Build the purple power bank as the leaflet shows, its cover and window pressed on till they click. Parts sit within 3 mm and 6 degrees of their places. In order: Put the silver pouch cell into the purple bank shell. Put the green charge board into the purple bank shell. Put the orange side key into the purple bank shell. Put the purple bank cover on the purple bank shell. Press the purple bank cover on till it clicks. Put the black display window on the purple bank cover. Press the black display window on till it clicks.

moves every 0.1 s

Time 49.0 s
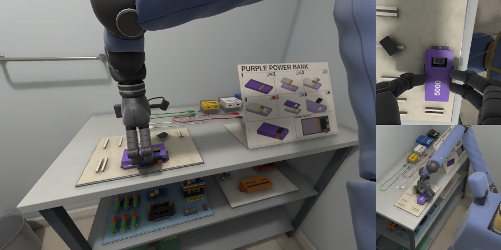C528 R468566336499600500525500403048t500463660i515534660m485534660e577456339 E486528

R499499498500500500500
hold
R500499499
hold
hold
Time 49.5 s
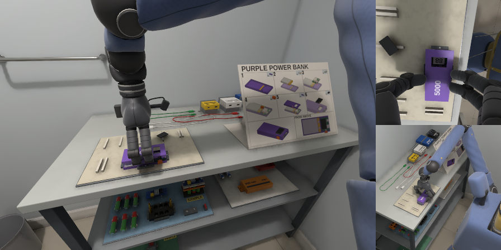C528 R468567336499600500524500403048t500463660i515534660m485534660e577456340 E486528

R499504499
R500508499
R500508499
R500505499
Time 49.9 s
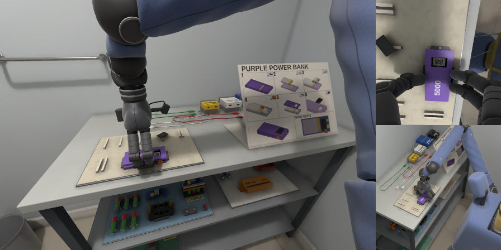C528 R468570336499600500524500403048t500463660i515534660m485534660e576457341 E486528

R499503499
hold
R499500498
Ri500495498m500495498
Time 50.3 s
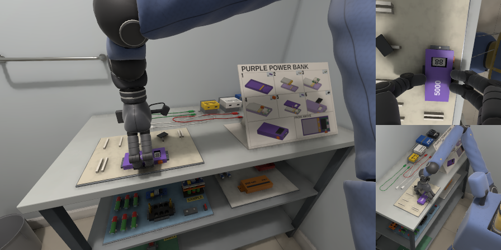C528 R468570336499600500524500403048t500463660i515534660m485534660e576457342 E486528

R500500499
hold
hold
hold
hold
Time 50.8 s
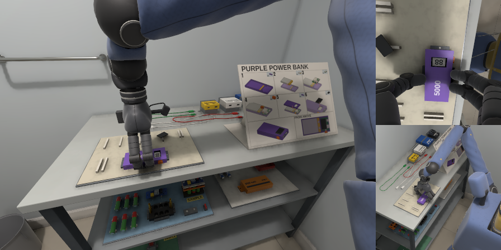C528 R468570336499600500524500403048t500463660i515534660m485534660e576458342 E486528

R499498499t500504499i500497499m500497499
R499497499t500501500i500499500m500499500
R499497499t500499501i500501500m500501500
Rt500498503i500503503m500503503
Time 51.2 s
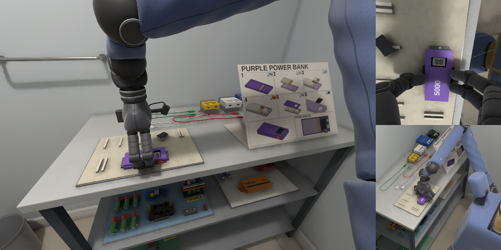C528 R468570336499600500524500403049t500462661i515534660m485534660e576457341 E486528

R499497499t500497504i500504504m500504504
R500495499t500499502i500503505m500503505
hold
Rt500501499m500500501
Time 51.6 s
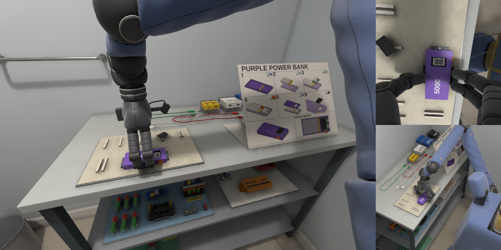C528 R468569336499600500524500403055t500461664i515538666m485538666e577457341 E486528

hold
Rt500500501
Rt500502498i500496494m500496495
R499499499t500505495m500495495
R499499499500499499500t500504495i500496496m500496496
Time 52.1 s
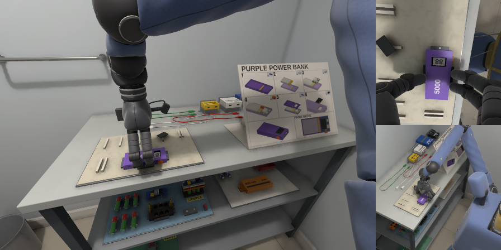C528 R468569336499600500524500403048t500464661i515534661m485534661e577457341 E486528

Ri500496499m500497499
Ri500495500m500495500
Rt500501500m500496500
R499500500t500502501
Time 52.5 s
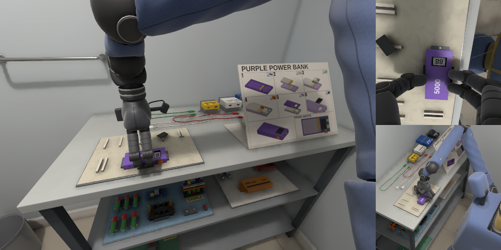C528 R468569336500600500525500403041t500466658i515529660m485529660e576457341 E486528

R499502500t500503501
R499504499t500502500
R500505499t500503499i500498499m500498499
R500507499t500502500i500500499m500500499
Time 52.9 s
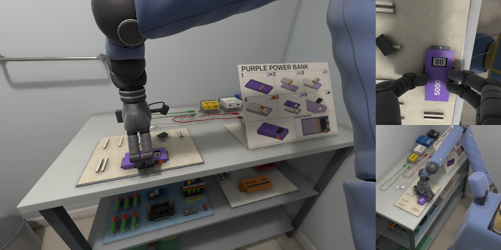C528 R468570336500600500525500403037t500468658i515528660m485528660e575457342 E486528

R500509499t500502500i500500501m500500501
R500511499e498504504
R500510499i500500501m500500501e498503504
Rt500503500i500498501m500499501e498504505
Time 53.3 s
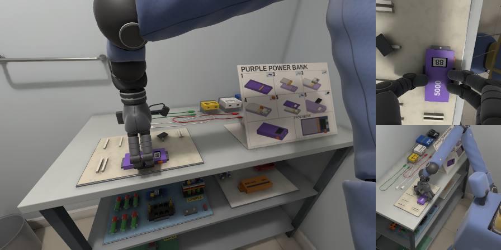C528 R468571337500600500525500403037t500469657i515528658m485528658e575458342 E486528

R500510499t500505499i500497500m500497500
hold
Rt500504500m500497501
R500504498t500502501i500499502m500499502
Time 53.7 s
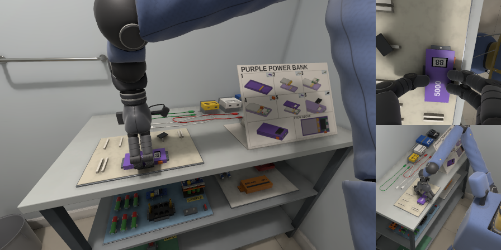C528 R468571337500600500525500403033t500472656i515527657m485527657e575458343 E486528

R500498499t500499502i500501502m500501502
R500492500t500496502i500504502m500504502
R500486500t500500502i500500502m500500502
R503482510500497500500t500501501i500500501m500500501e508494492
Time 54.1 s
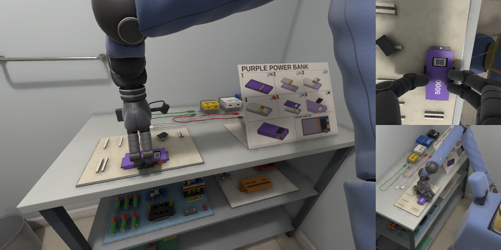C528 R468568336500600500525500403037t500470658i515529660m485529660e576457341 E486528

R506483525500493500500t500504500i500498500m500498500e510495492
R510488541500485500500t500504500i500496500m500496500e511498495
R512494551501476500500t500501500i500499500m500499500e508500498
R512499552501471500500t500499500i500499500e505501500
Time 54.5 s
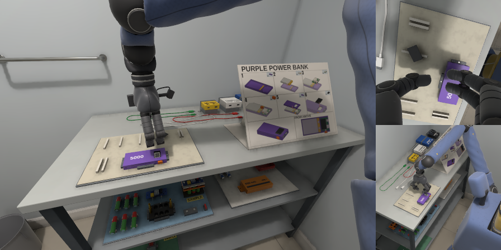C528 R472564353500600500546500411029t500474658i515526660m485526660e580455338 E486528

R511501547501470500500t500499500i500499500m500499500e502501500
R508503534501475500500i500499500m500499500
R504505519501483500500
R501504507502491499500
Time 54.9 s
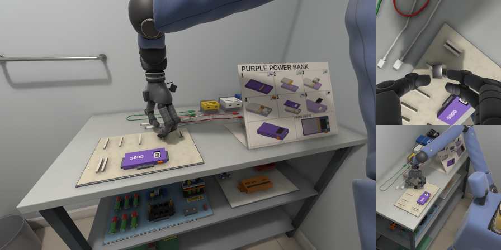C528 R476565368500600499574500432030t500473658i515525660m485526660e581456339 E486528

Rt500501500i500499500m500499500
R500499499501499500500t500503499i500498499m500498499
R500499499t500505499i500496499m500496499
Rt500501500i500499500m500499500
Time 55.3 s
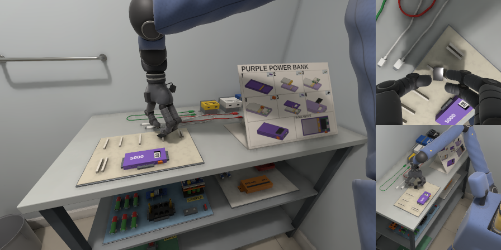C528 R476566368500600501576501435025t500476658i515523659m485524659e581456338 E486528

R499502499t500499501i500501501m500500501
R499505499m500501501
R500507499
R500508499499501500500
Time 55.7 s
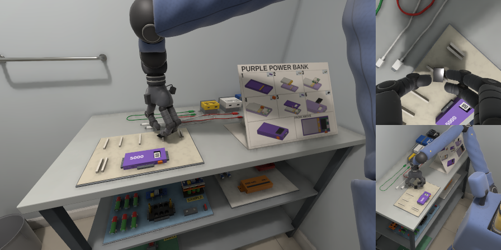C528 R476568369500600501576500435026t500475659i515524660m485524660e581457340 E486528

R500507499
R499506499500500500500
R499504498
R499503498
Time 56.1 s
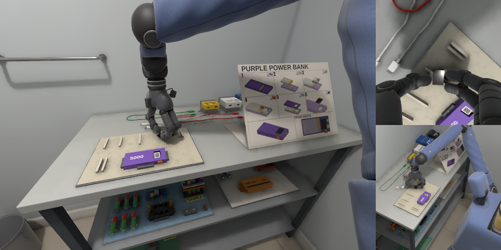C528 R476571368500600500576500435027t500475659i515524660m485524660e581458341 E486528

R500502499
hold
hold
hold
Rt500506500i500495500m500495500
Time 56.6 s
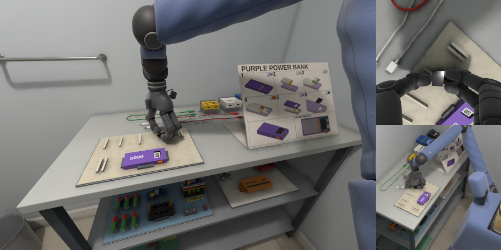C528 R476572368500600500576500434026t500475659i515524660m485524660e581459342 E486528

hold
Ri500495500m500495500
Rt500499500i500495500m500499500
Rt500500499i500499499m500499499
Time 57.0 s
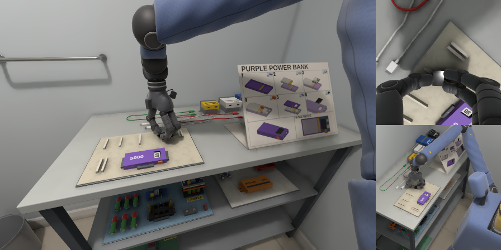C528 R476572368500600500576500434019t500478659i515519661m485520660e581459342 E486528

Rt500502498i500498498m500498499
Rt500503498m500498499
Rt500504498i500497499m500497499
hold
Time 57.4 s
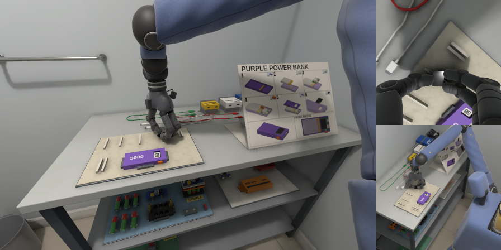C528 R476572368500600500576500434019t500478659i515519660m485520660e581459342 E486528

hold
R499495499
R499491498
R499484494
